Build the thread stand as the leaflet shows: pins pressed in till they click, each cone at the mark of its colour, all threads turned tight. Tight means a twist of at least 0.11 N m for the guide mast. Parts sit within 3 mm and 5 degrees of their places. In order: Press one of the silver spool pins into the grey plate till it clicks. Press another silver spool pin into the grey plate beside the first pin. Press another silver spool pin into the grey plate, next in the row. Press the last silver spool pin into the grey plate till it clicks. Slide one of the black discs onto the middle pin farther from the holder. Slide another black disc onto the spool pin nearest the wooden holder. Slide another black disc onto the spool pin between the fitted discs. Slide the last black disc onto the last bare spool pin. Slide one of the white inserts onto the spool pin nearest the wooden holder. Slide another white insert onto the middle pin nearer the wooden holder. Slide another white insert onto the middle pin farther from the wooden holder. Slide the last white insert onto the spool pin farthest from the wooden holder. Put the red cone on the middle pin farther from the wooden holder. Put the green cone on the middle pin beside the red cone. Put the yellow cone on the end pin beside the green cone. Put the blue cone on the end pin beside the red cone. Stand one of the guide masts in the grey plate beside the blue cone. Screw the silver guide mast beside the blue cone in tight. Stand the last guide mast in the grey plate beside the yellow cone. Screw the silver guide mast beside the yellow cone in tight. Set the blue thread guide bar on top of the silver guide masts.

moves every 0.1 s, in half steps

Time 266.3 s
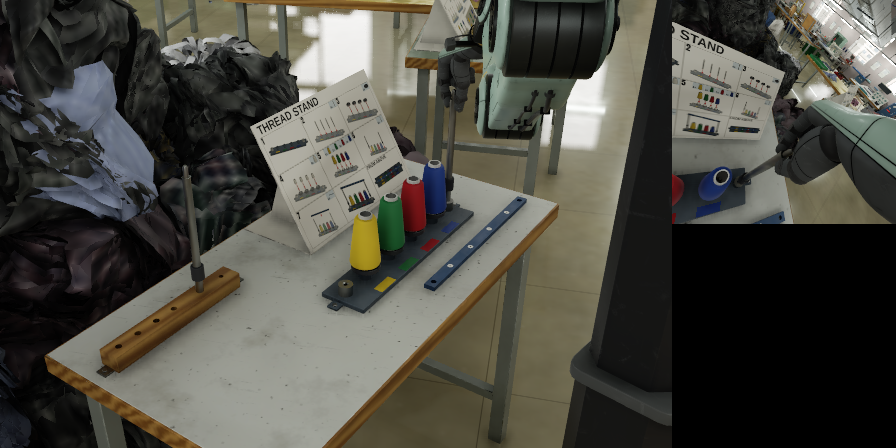C531 R568668653500600501467499595002t516540649i525568650m508554584r486550575e571625541

hold
Ri500487496
Rt504498500i499502500
Rt503496500i499505500
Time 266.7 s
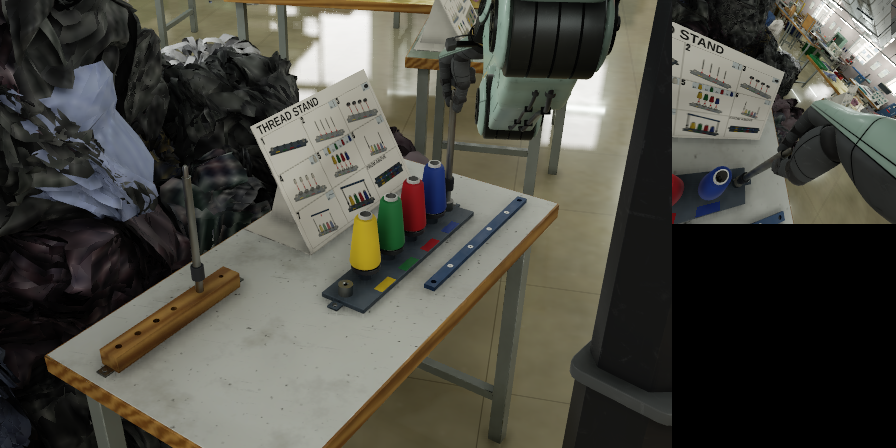C531 R568668653500600501468499595005t521539649i522571650m508554584r486550575e571625541

R498500499t501496500
Rt494498500i504502500
Rt489502500i510498500
Rt486506500i512494500
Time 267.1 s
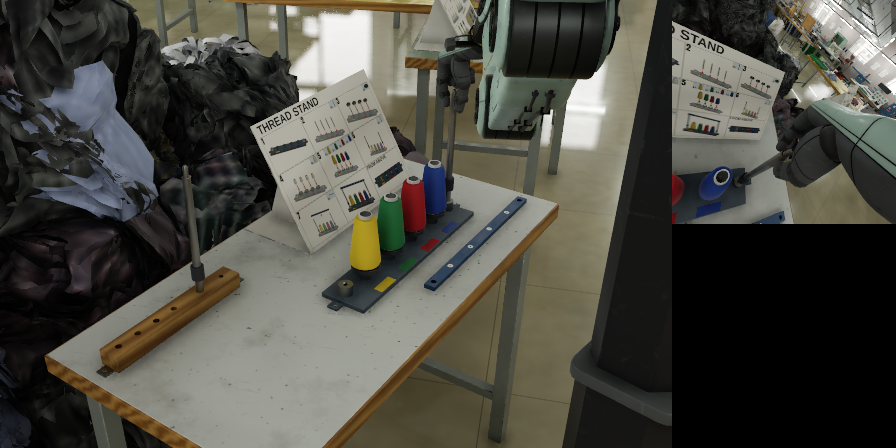C531 R568668653500600501468499595007t514537649i529572650m508554584r486550575e571625541

Rt490507500i509493500
Rt498508499i502492499
Rt507511498i496489497
Rt511513498i494487496
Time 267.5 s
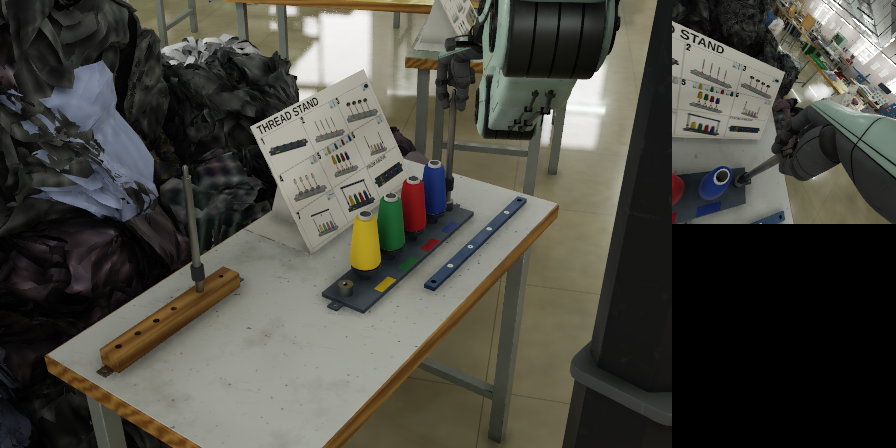C531 R568668653500600501468499595000t509545648i533563649m508554584r486550575e571625541

Rt512508499i496492497
Ri496492497
Rt512508498i496492496
Rt512509497i495492496
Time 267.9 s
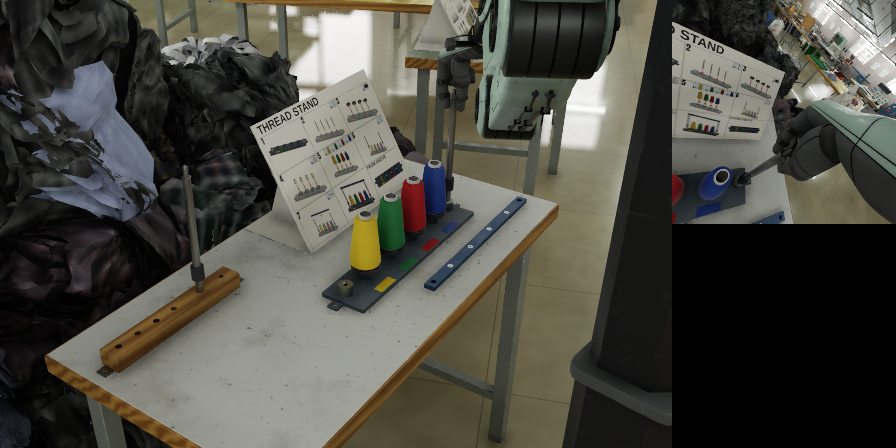C531 R568668653500600501468499595000t511543649i530565650m508554584r486550575e571625541

Rt513510496i495491495
Rt513512496
Ri496489495
Rt511514495
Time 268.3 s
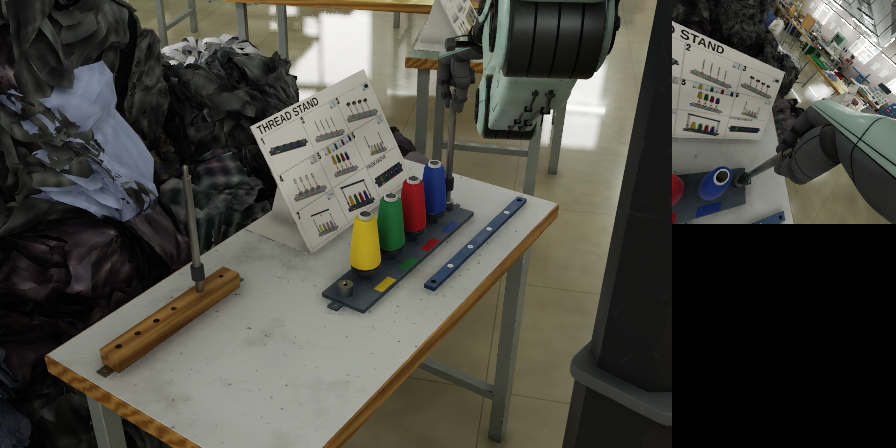C531 R568668653500600501467499595002t516540649i524568650m508554584r486550575e571625541

Rt510515495
Rt506500499i499501500
Rt504497500i499505501
Rt502496500i499505500
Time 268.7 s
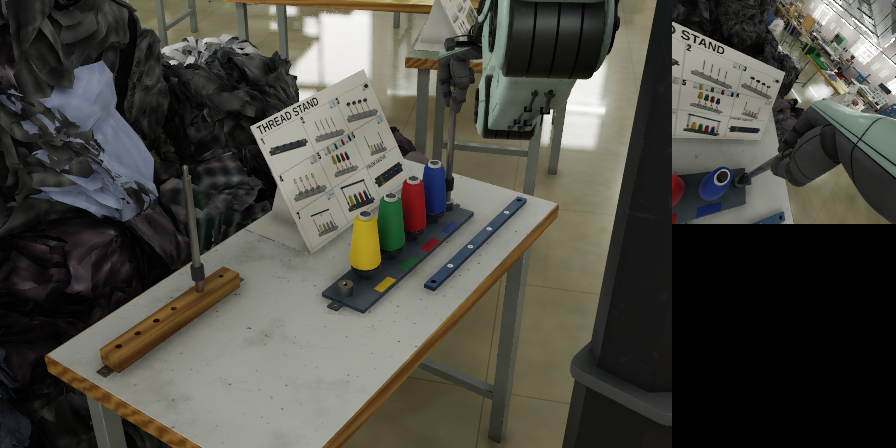C531 R568668653500600501467499595006t522538648i521572650m508554584r486550575e571625541

Rt497497500i502503500
Rt491500500i508500500
Rt487504500i512496500
Rt487507500i511494500
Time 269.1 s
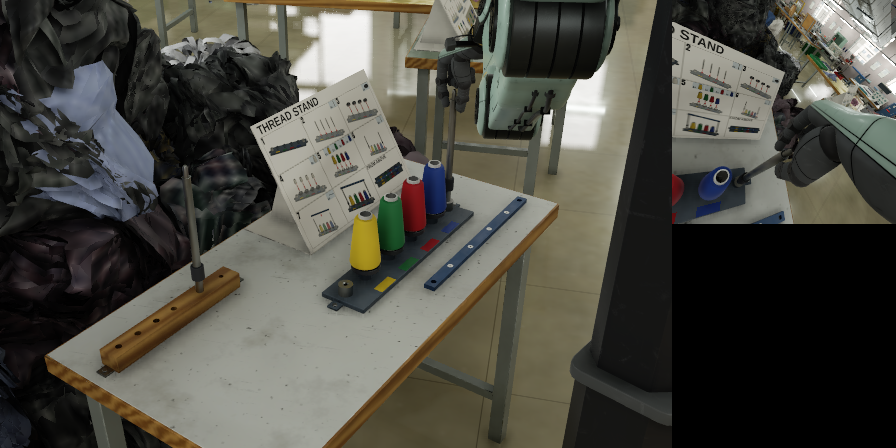C531 R568668653500600501468499595006t511538649i532571650m508554584r486550575e571625541

Rt495508500i505493499
Rt504511499i498490498
Rt510513498i494487496
Rt512509499
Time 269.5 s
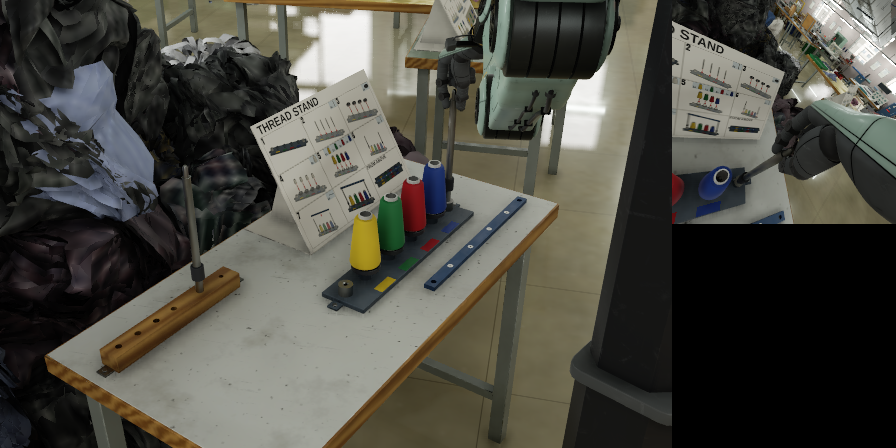C531 R568668653500600501468499595000t509545649i532564649m508554584r486550575e571625541

Ri496492497
Rt512508498i496492497
Rt512509497i495492496
Rt513509497
Rt514511496i496491495
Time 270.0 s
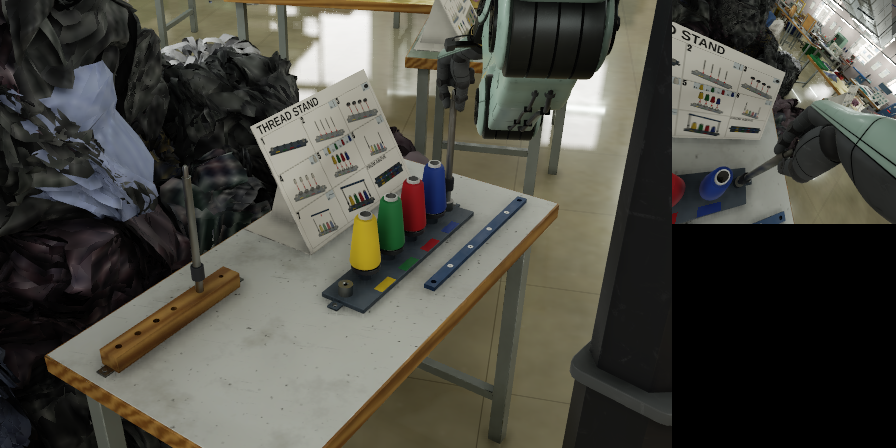C531 R568668653500600501467499594000t510543648i528565649m508554584r486550575e571626541

R502500501i496491496
Rt514513496i496490496
hold
Rt501498500i498504501
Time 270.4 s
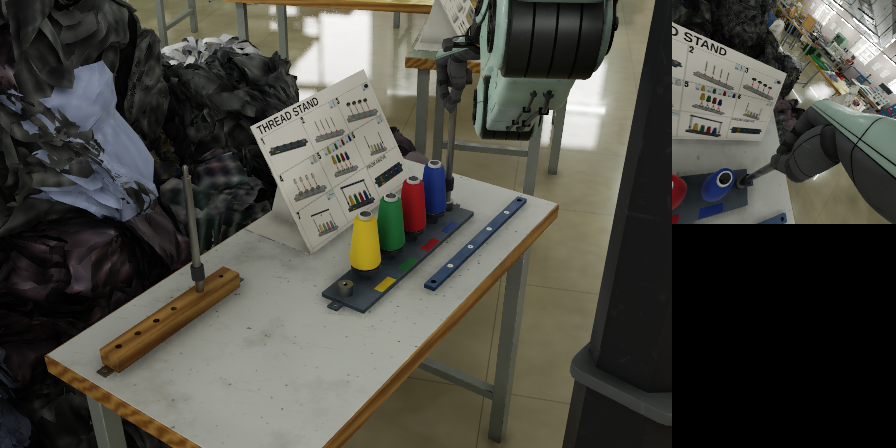C531 R566668653499600501467499594000t526546647i523564649m508554583r486550575e571626541

Rt497492501i499507501m500500501
R513498502t496490501i498509501
Rt495494500i500506500
R500500500t492498500i506502500
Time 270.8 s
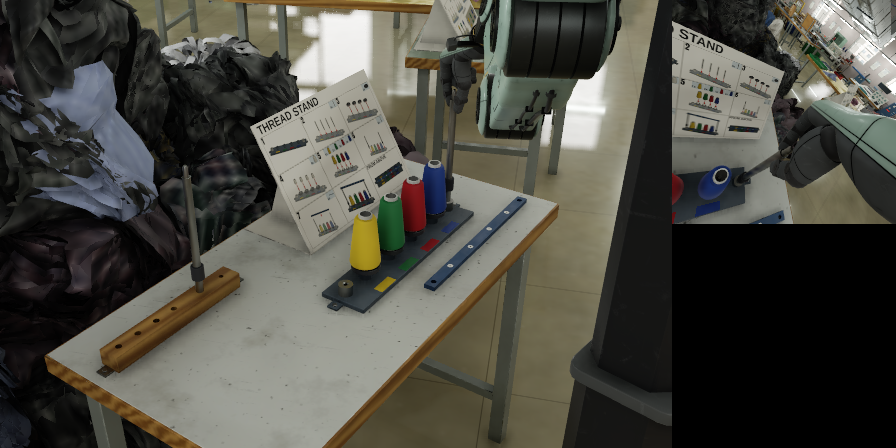C531 R569668653500600501468499595008t522536648i521573650m508554584r486550575e571625541

Rt487503500i511498500
Rt486506500i512494500
Rt491508500i507493500
Rt501509499i501491498
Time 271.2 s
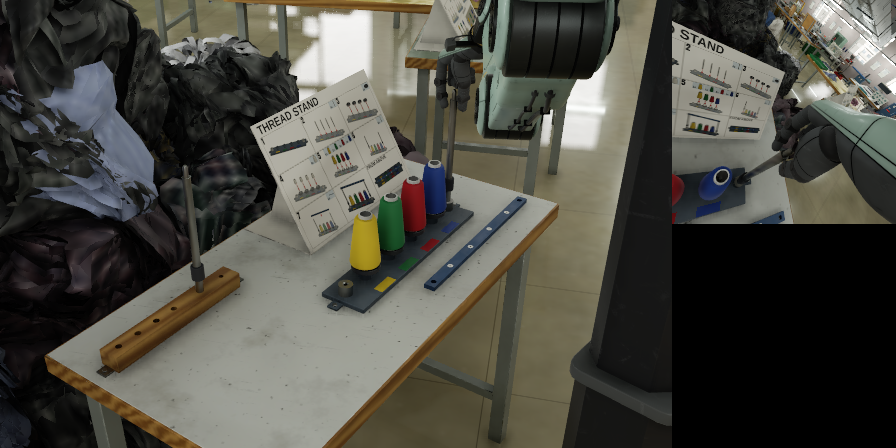C531 R568668653500600501468499595000t507542648i535568650m508554584r486550575e571625541

Rt508512499i495488497
Rt511513498i494487496
Rt511508499i495491497
Rt512508498
Ri496492496
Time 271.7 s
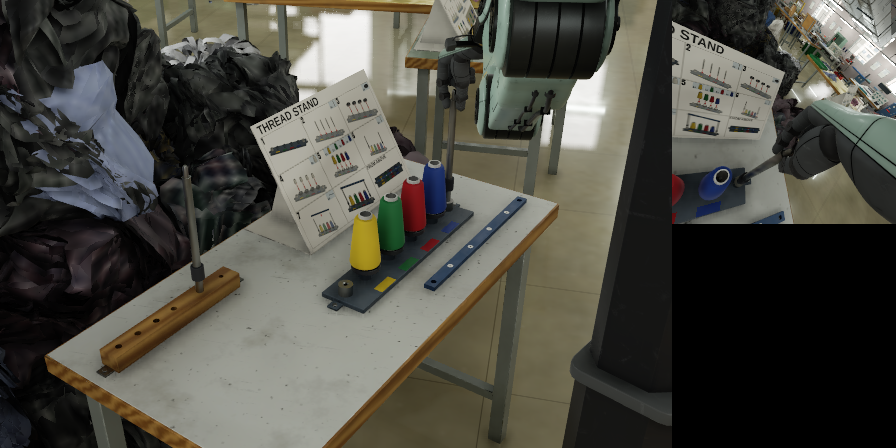C531 R568668653500600501468499595000t509545648i531564650m508554584r486550575e571625541

Rt513509497i495492496
Rt514510497
Rt515511496i496491496
Ri497491496
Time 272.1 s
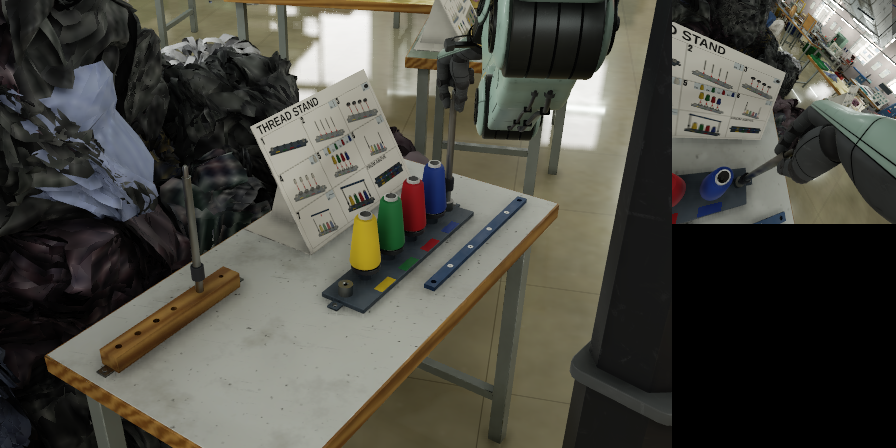C531 R567668653500600501467499594000t513541648i526565649m508554584r486550575e571626541

Rt512514495i497490496
Rt507514495
Rt499496500i498505501
R513498502t496490501i499509501
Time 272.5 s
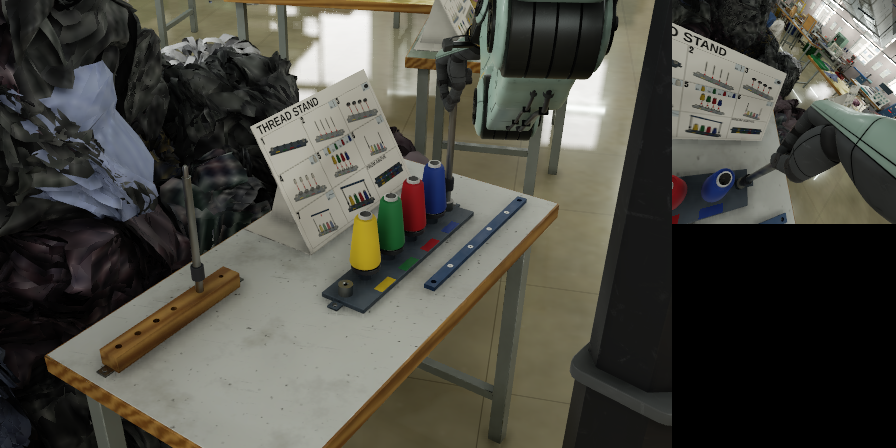C531 R566668653499600501467499594000t527546647i522565649m508554583r486550575e571626541

Rt495489502i499509501
Rt492495501i503504500
R498502499t489500500i509499500
Rt486505500i512495500
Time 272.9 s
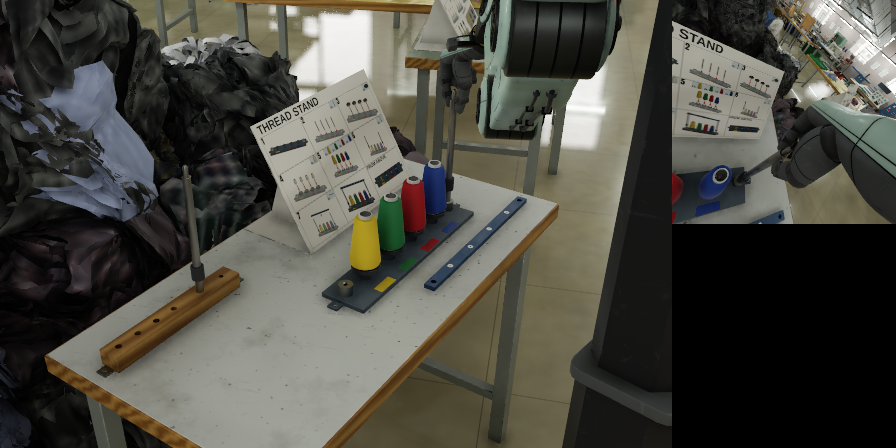C531 R569668653500600501468499595008t517536648i526573650m508554584r486550575e571626541

Rt488507500i510494500
R500498500t496508500i503493499
Rt505511499i497490498
Rt511513498i494487496
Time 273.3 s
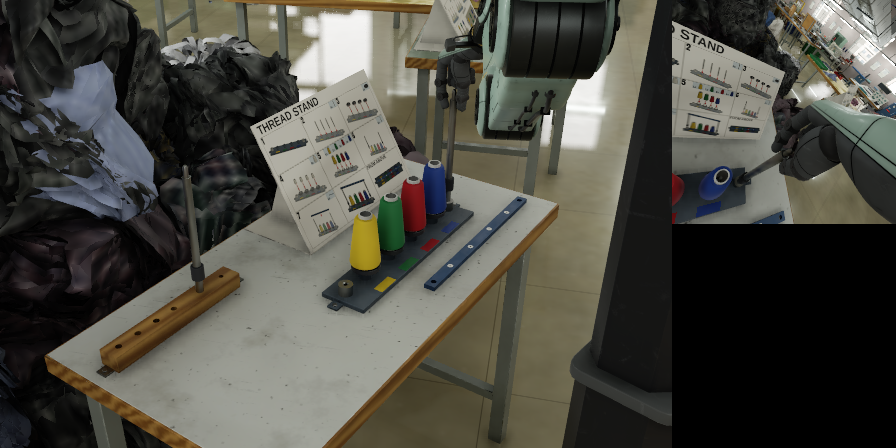C531 R568668653500600501468499595000t508545648i533564649m508554584r486550575e571626541

Rt512508499i495491497
hold
Rt512508498
Rt512509497i496492496
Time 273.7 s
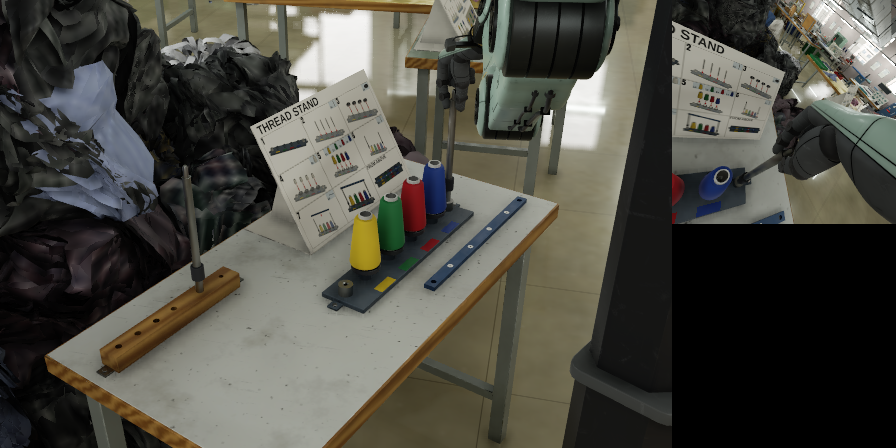C531 R568668653500600501467499595000t510544649i531564650m508554584r486550575e571626541

Rt513510497i495491496
Rt513511496i495491495
Rt514512496i496491496
Rt512514495i497490496
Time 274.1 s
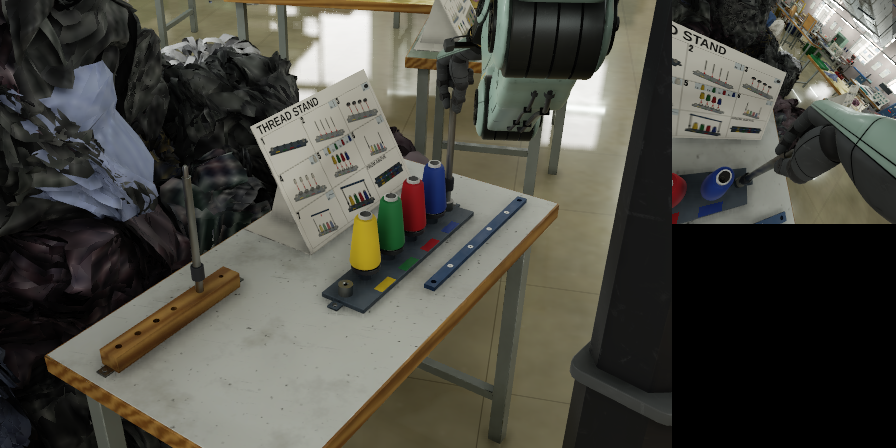C531 R567669653500600501467499594000t519541649i525565649m508554584r486550575e571626541

Rt507514495
Rt499496500i498504501
Rt496490501i498508501
R513500502t496489502i498509501
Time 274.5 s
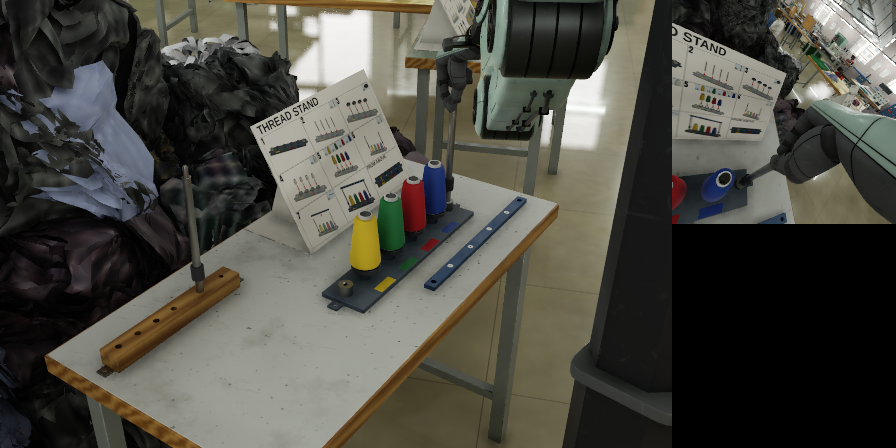C531 R567668653500600501467499594001t525541648i522569650m508554584r486550575e571626541

Rt494494501i501505500
R500500500t491499500i507501500
Rt487504500i512497500
Rt487507500i512494500
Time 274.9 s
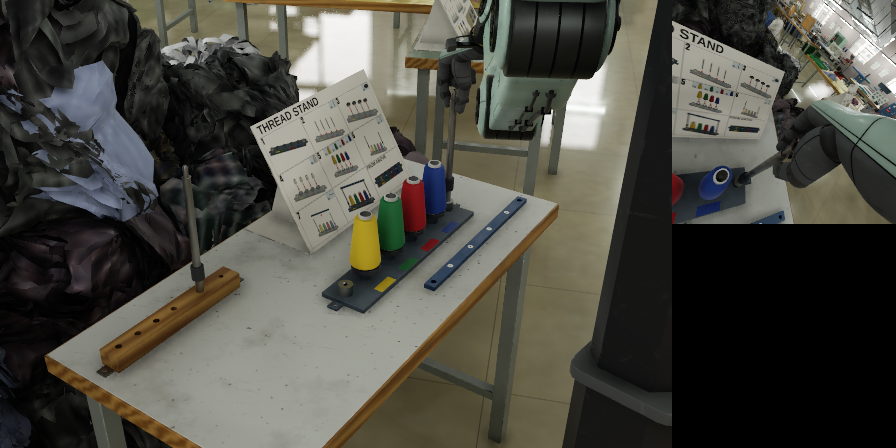C531 R568669653500600501468499595007t514537648i529573650m508554584r486550575e571626541

Rt493508500i506493500
Rt502510499i499491498
Rt509512498i494487496
Rt510512498i494487496
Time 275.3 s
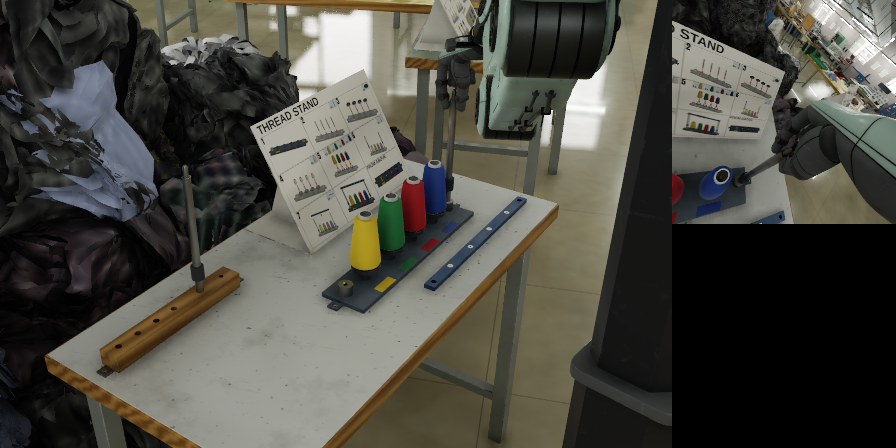C531 R568669653500600501468499595000t509545648i533564649m508554584r486550575e571626541

Rt511508499i495492497
Rt512508498
Ri496492496
Rt513509497i496492496
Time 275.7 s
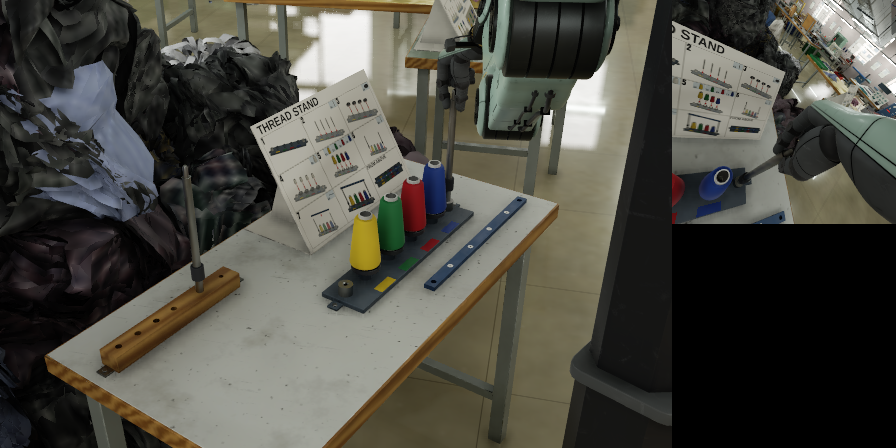C531 R568669653500600501467499595000t510544648i530564649m508554584r486550575e571626541

Rt514511497i496491496
Rt514512496i496491496
Rt514513496i497490496
Rt510514495i498490496
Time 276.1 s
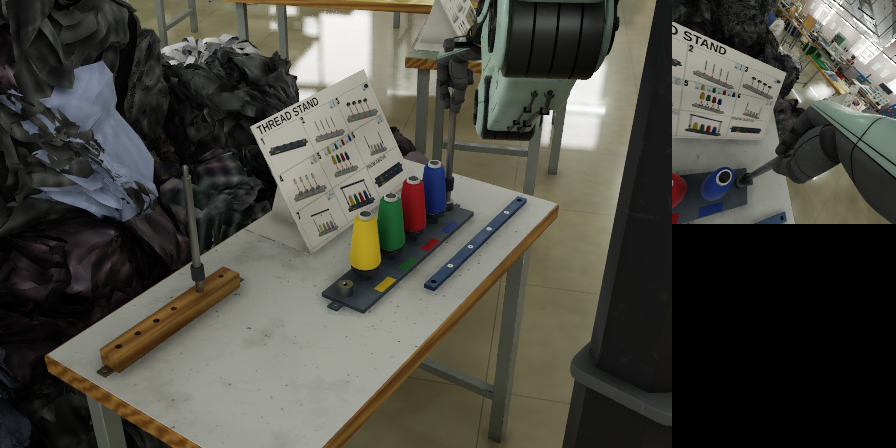C531 R567669653499600501467499594000t521542649i525565649m508554583r486550575e571626541

hold
Rt497494501i497506501
Rt496489501i498510501
R513500502t494489501
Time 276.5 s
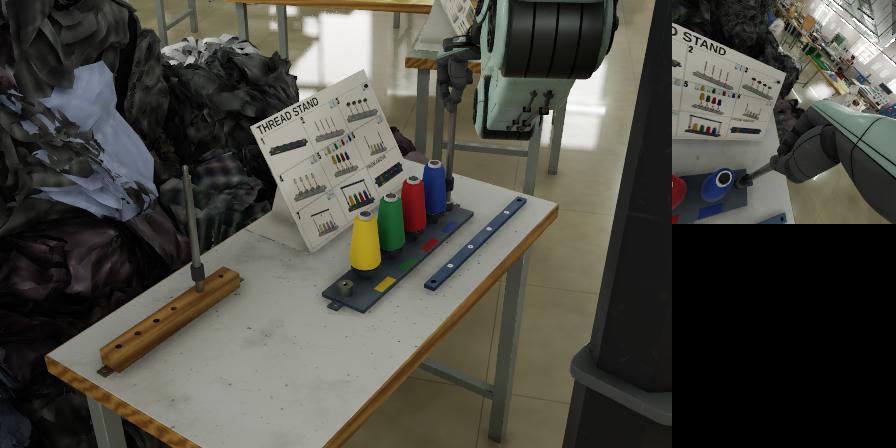C531 R567668653499600501467499594000t526544648i522568649m508554583r486550575e571626541

R506500501t491495500i504504500
Rt487501500i510498500
R496500500t486506500i513494500
Rt490508500i509493500
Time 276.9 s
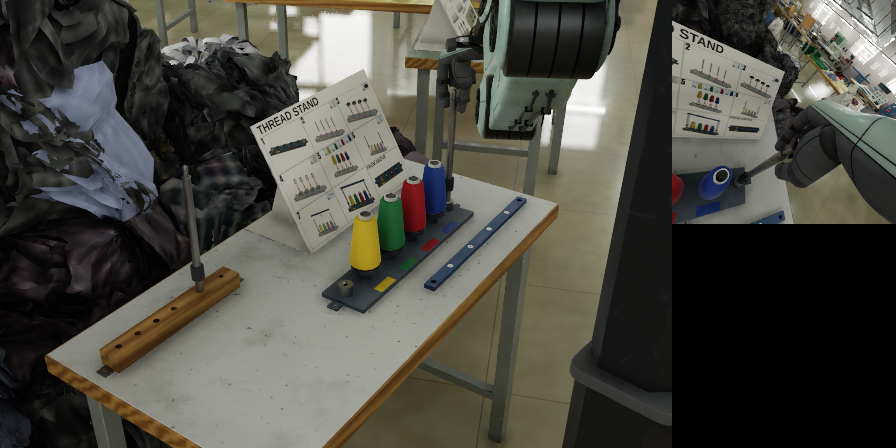C531 R568669653500600501468499595006t511538648i531571650m508554584r486550575e571625541

Rt499509500i502492499
Rt507511499i496489497
Rt511513498i494487496
Rt512508499i495492497
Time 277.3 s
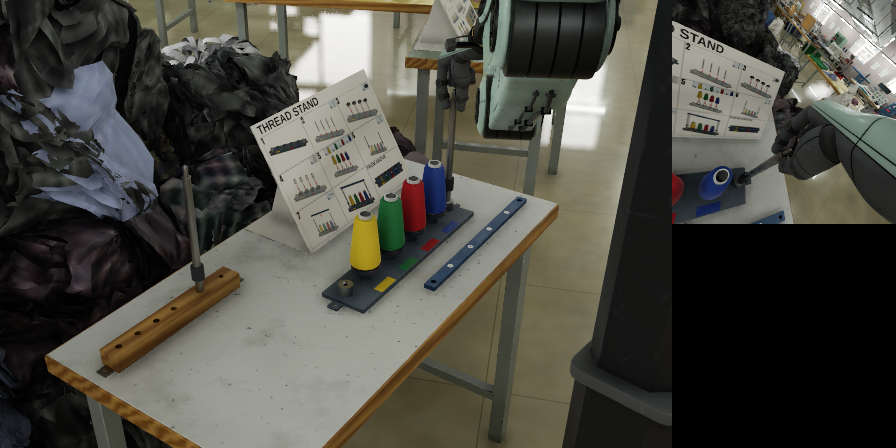C531 R568669653500600501468499595000t509545648i533563649m508554584r486550575e571625541

hold
Rt512508498i496492496
Rt513509497i496492496
Rt514510497i495492496
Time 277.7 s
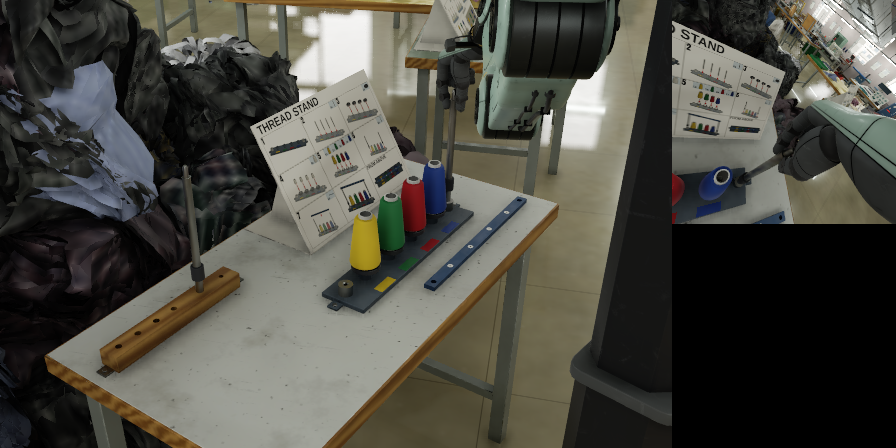C531 R568669653500600501467499595000t510543648i530564649m508554584r486550575e571625541

Rt514511496
Rt515512496i496491496
hold
Rt508515495
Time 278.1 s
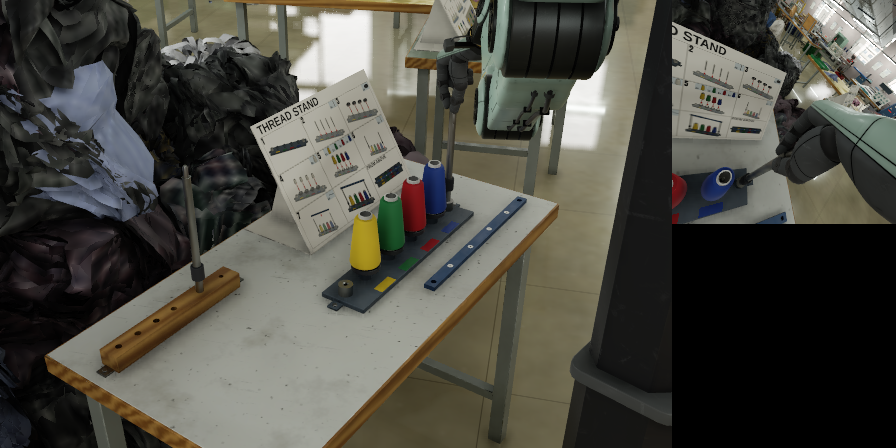C531 R567669653499600501467499594000t523542648i524565649m508554583r486550575e571625541

Rt499497500i498505501
Rt497492501i498508501
Rt496490501i498509501
Rt493495500i501505500
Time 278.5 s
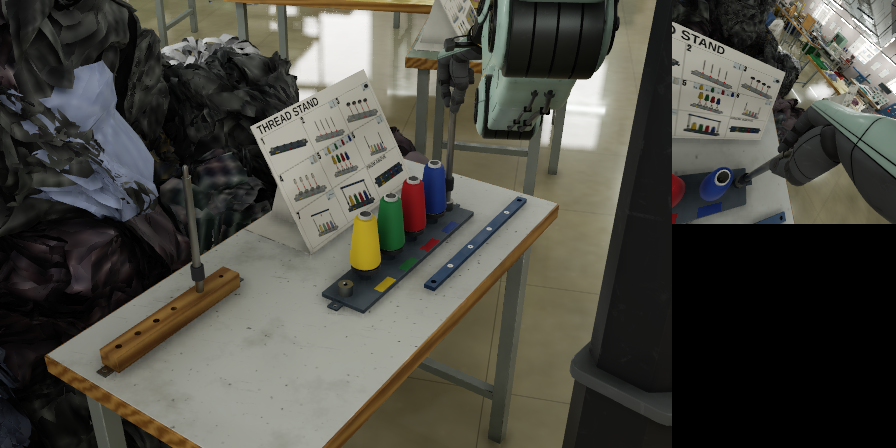C531 R568669653500600501468499595007t524538648i522572650m508554584r486550575e571625541

Rt489500500i507500500
Rt486504500i512496500
Rt488507500i512493500
Rt495508499i505493499
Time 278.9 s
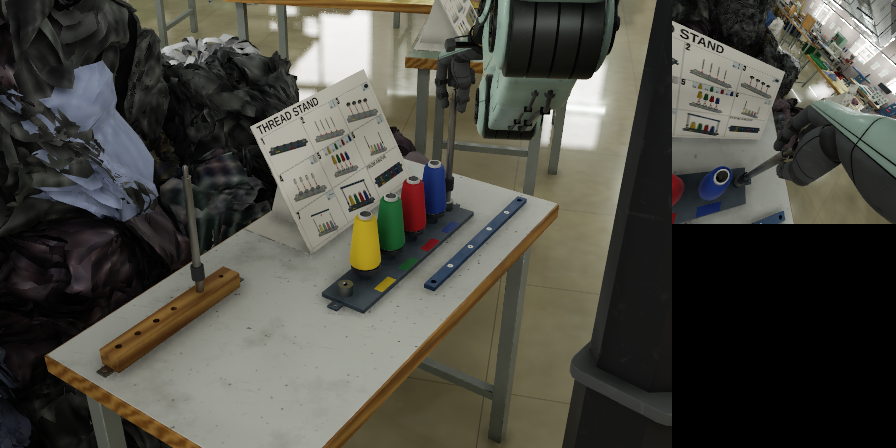C531 R568669653500600501468499595004t509539648i534570650m508554584r486550575e571625541

Rt504510499i498490498
Rt510512498i494487496
Rt512509499i495491497
hold
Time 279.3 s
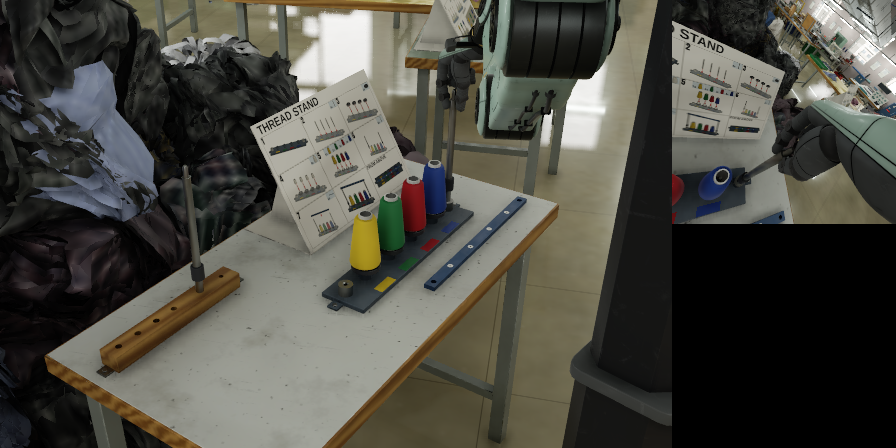C531 R568669653500600501468499595000t510544648i532564649m508554584r486550575e571625541

Rt511508499i496492497
Rt512509498
Rt513509497i496492496
Rt513510497i495491496
Rt513511496
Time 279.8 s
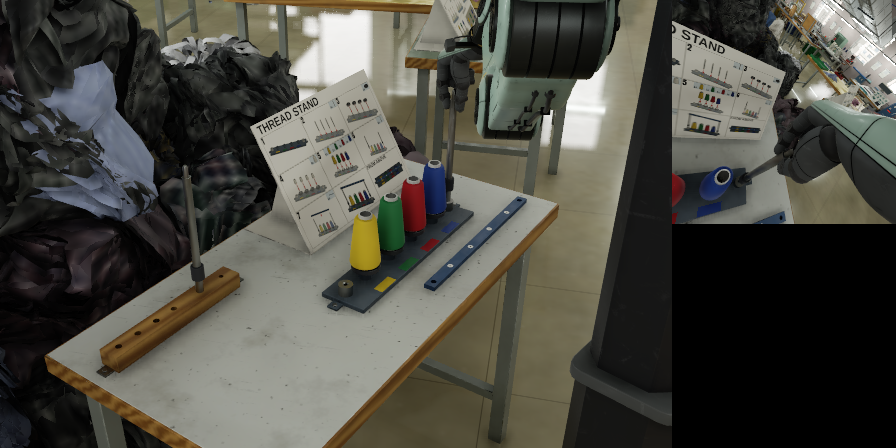C531 R568669653500600501467499594000t511542648i527565649m508554584r486550575e571626541

R502500501i496491496
Rt512514496
Rt502500499i497504500
Rt498497500i499506501
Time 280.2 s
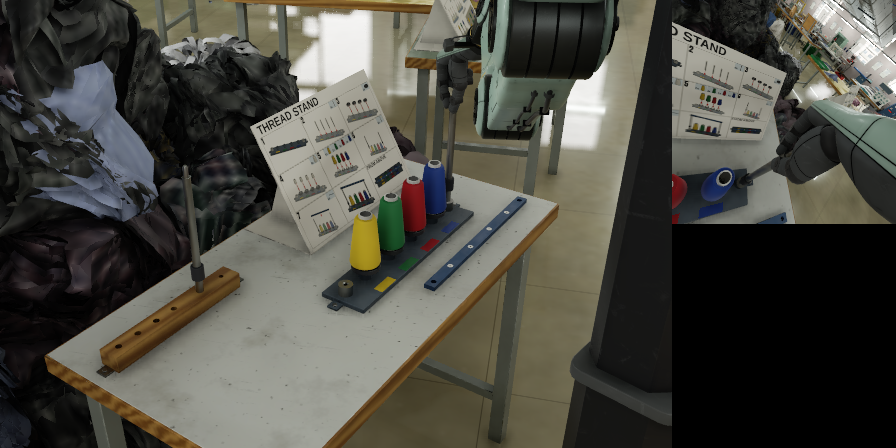C531 R567669653499600501467499594001t522540648i523568649m508554583r486550575e571626541

Rt496494500i500508501
Rt495496500i502505500
Rt493499500i506501500
Rt490503500i509497500
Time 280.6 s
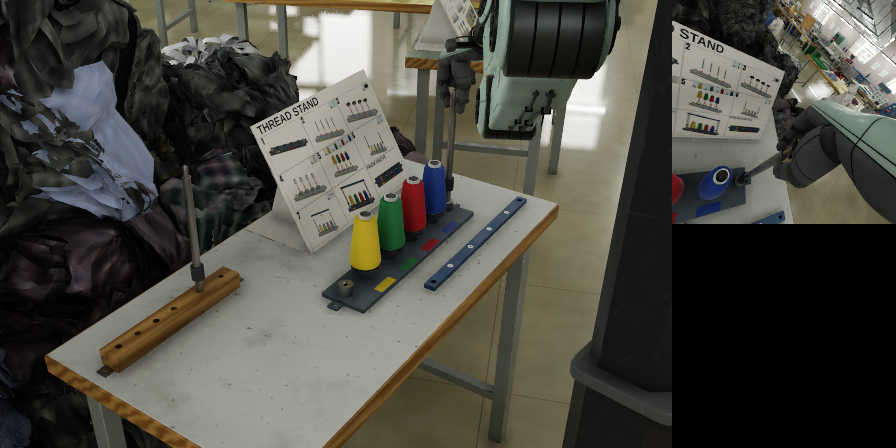C531 R568669653500600501468499595008t514536648i528573650m508554584r486550575e571626541

Rt490506500i510494500
Rt494507500i506494500
Rt501509499i499492498
Rt508512498i494488496
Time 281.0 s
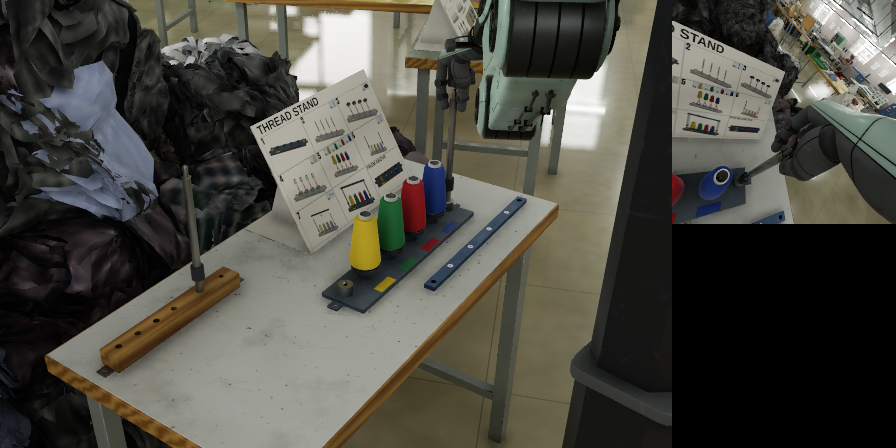C531 R568669653500600501468499595000t507544648i535566650m508554584r486550575e571626541

Rt511513498i494487496
Rt512508499i496492498
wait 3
Ri497492496
hold
Rt512509498i497492496
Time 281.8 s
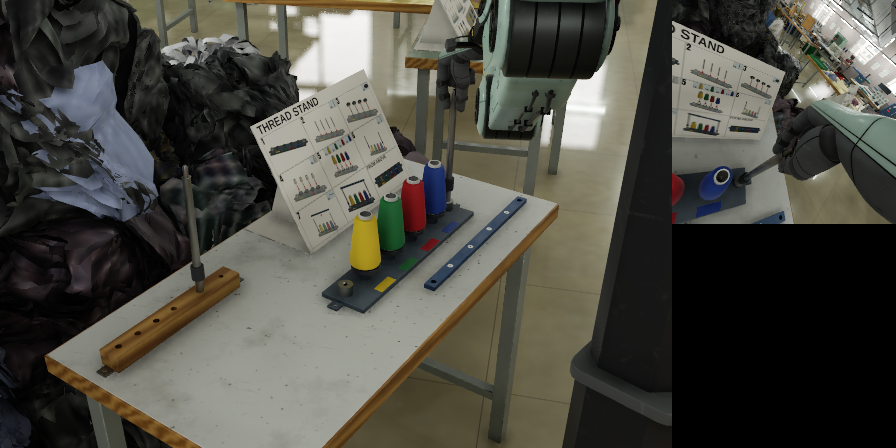C531 R568669653500600501467499594000t509545648i530565649m508554584r486550575e571626541

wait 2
Rt502498500i501502500
Rt500496500i503505500
Rt499497500
Rt498499500i503502500
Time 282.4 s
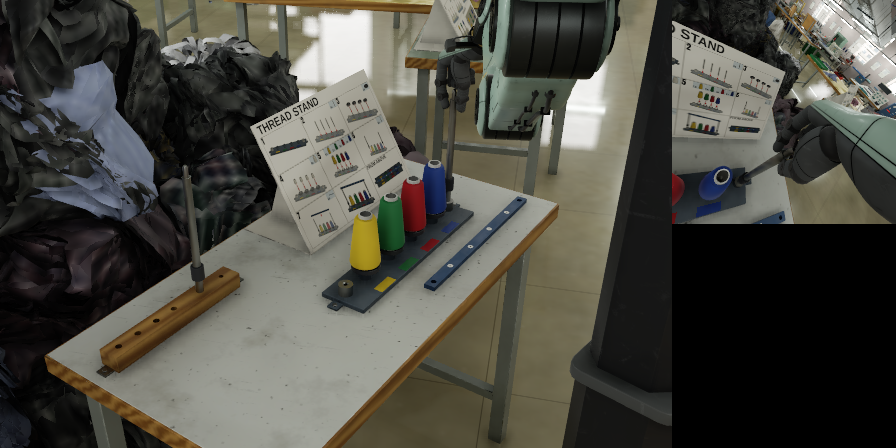C531 R568669653500600501467499595002t509541648i533569649m508554584r486550575e571626541

Rt497501500
Rt497502500i502498500
Rt498502500i502498500
Rt502505500i499495500
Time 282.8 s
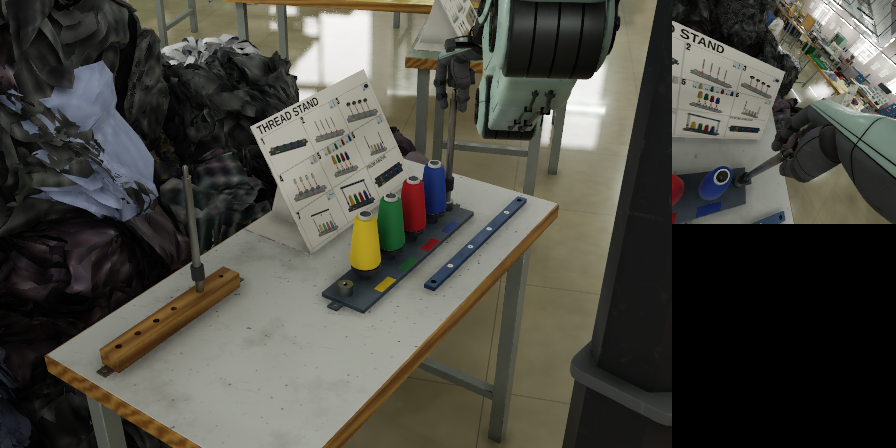C531 R568669653500600501468499595000t506542648i535568649m508554584r486550575e571626541

Rt507509499i495491498
Rt511512498i493487496
Rt512508499i495492497
hold
hold
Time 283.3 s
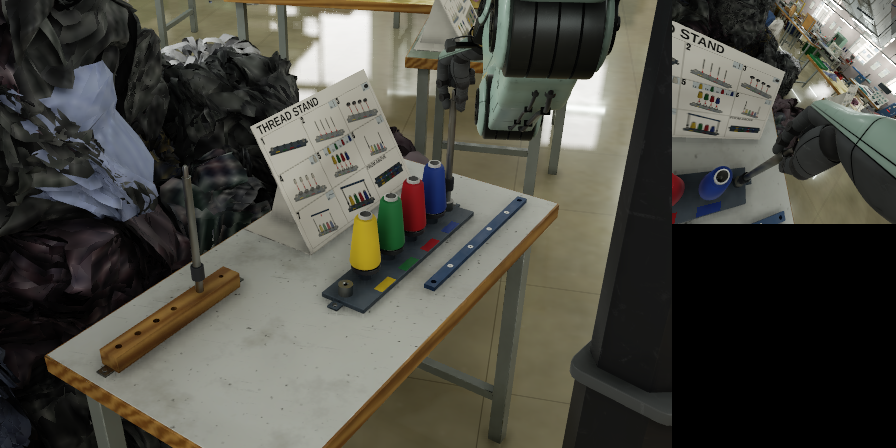C531 R568669653500600501467499595000t509545648i531564649m508554584r486550575e571626541

Rt512508499i498493497
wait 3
Rt512508498i497492497
hold
Rt510511497i498490496
Rt505506499i500495498
Rt500499500i503502500
Rt498497500i503505500
Rt501495500i501506500
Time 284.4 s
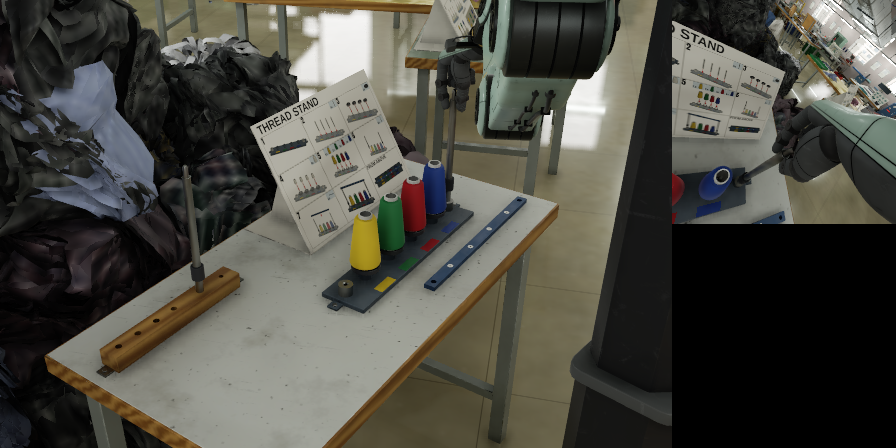C531 R568669653500600501467499595000t508543648i533566649m508554584r486550575e571626541

Rt506494500i496507500
Rt510494500i491506500
Rt511496500i490504500
Rt499501500i501500500
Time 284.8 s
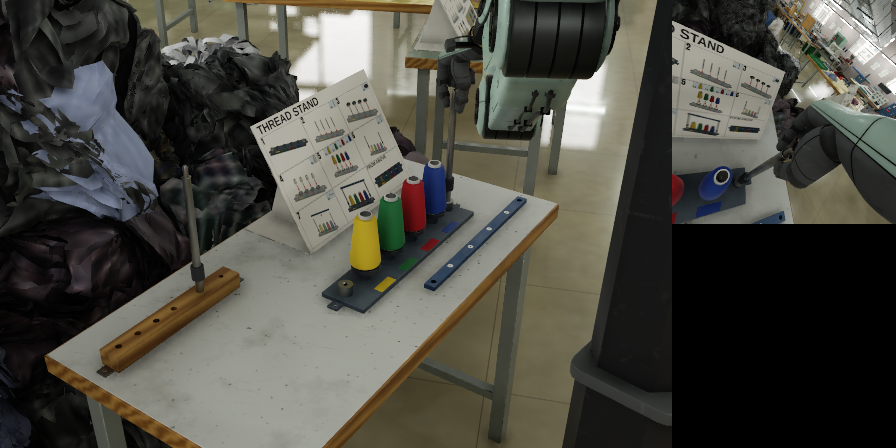C531 R568669653500600501468499595008t516537648i527574649m508554584r486550575e571626541

Rt501501501i497501501m500499504r501499503
Rt501500501i496502501m500499505r501498505
Rt503501500i494503500
Rt502505500i498498500
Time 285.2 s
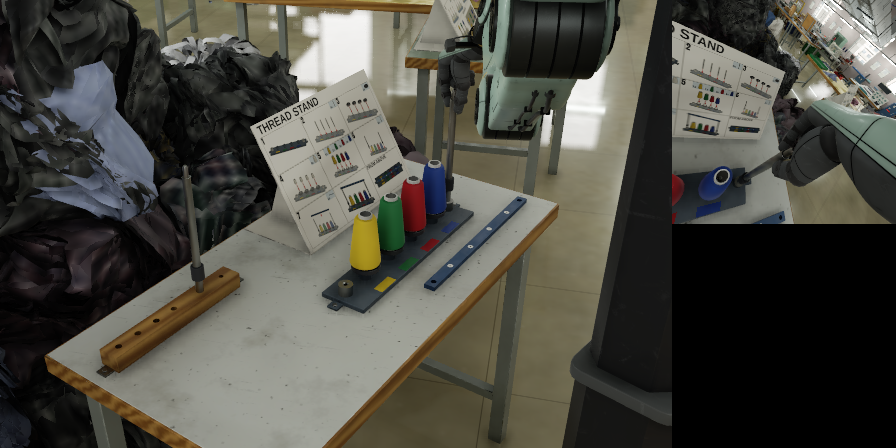C531 R568669653500600501468499595008t519537649i521576650m508553589r487548580e571626541

Rt501506500i500495500m500500501
Rt501500500
Ri501495500
Rt500503499i500498499
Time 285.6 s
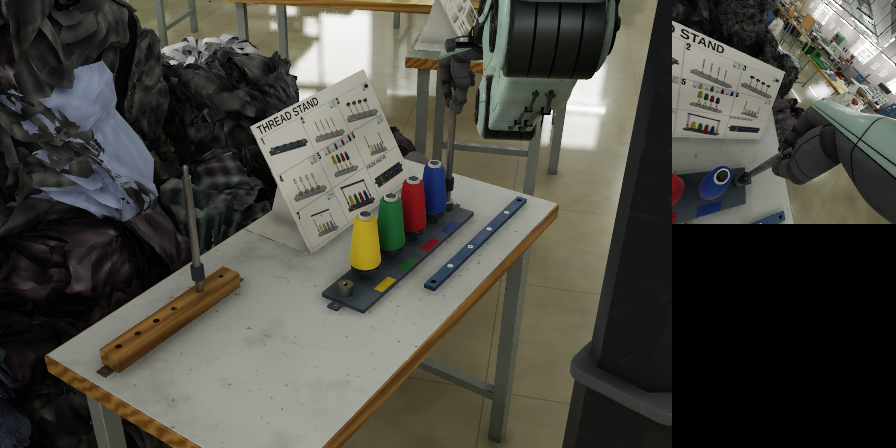C531 R568669653500600501468499595005t519538649i521572650m508553589r487548580e571626541

Rt501509498i501495498m500500499r500500498
Rt501514497i501491497m500499496r500500496
R500500500t502516496i502489497
Rt501514496m500500496r500500496
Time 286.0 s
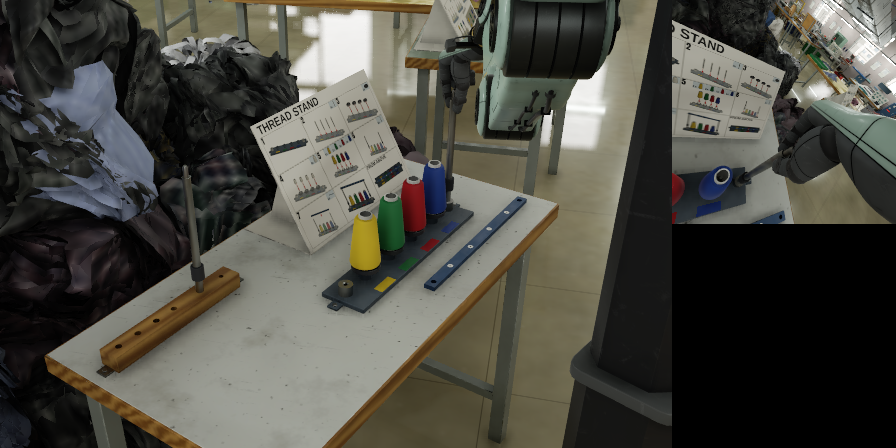C531 R568669653500600501468499595002t519541649i521571650m508552586r487548577e571626541

Ri502488496m500500496r500500497
Rm500500496r500500497
Rm500500496r500500497
hold
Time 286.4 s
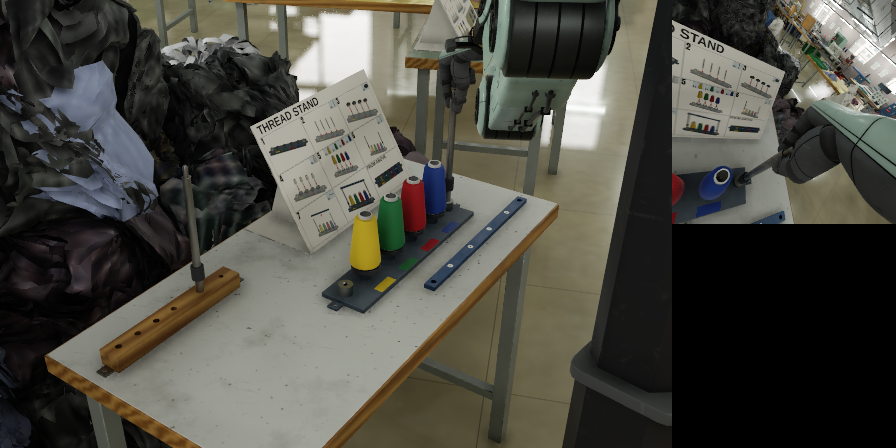C531 R568669653500600501468499595002t519541649i522570650m508552581r487548573e571626541

Ri502489496m500500496r500501497
hold
hold
Rm500501498r500501498
hold
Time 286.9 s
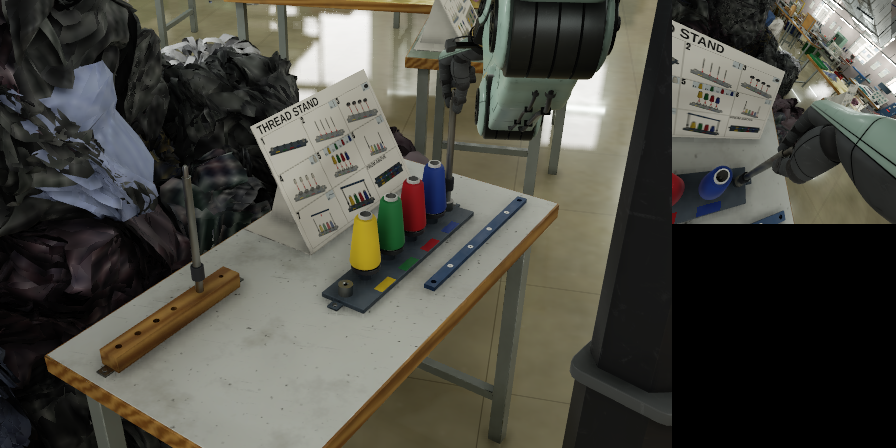C531 R568669653500600501468499595002t519541649i522570650m508553577r487550569e571626541

hold
Rm500501499r499502499
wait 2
Rt501509497i501491497m500500501r500499501
Rt500497500i501503500m500499503r501499502
Rt499496500i501505500m500499504r501499503
Rt495498500i505503500r500499503
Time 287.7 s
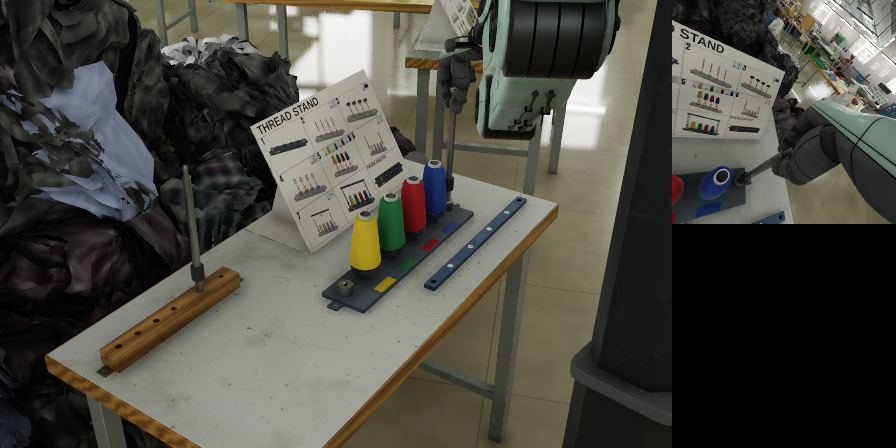C531 R568669653500600501468499595006t519538649i523573650m508553579r487551569e571625541

Rt490502500i509499500m500500503r500499503
Rt487506500i511494500
Rt491508500i509493500m500500502r500500502
Rt498508499i502492499
